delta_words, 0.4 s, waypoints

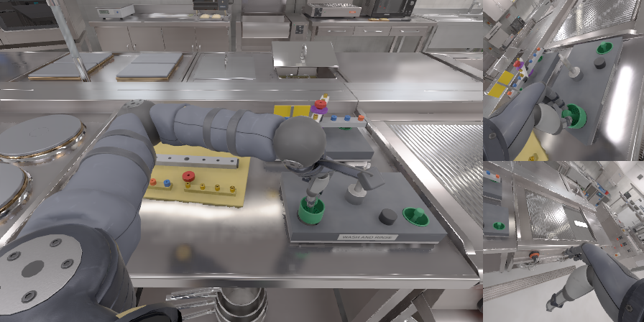R 516 146 3, 0 100 0, 66 0 75, 96, tips 15 -12 123, 21 106 124, 4 106 125, -13 107 122, -28 104 102. L 159 387 345, 0 100 -1, -62 0 -78, 5, tips 15 -31 124, 16 -57 125, 7 -45 63, -10 -43 56, -22 -42 51. Base. Head 41 39. Camera 497, 0 64 77, 100 0 0

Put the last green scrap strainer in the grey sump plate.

R right 0 L down 9 away 2 tipaway 0 close 5t501489497i502511496m500500500r500500500l500500500 B500500500
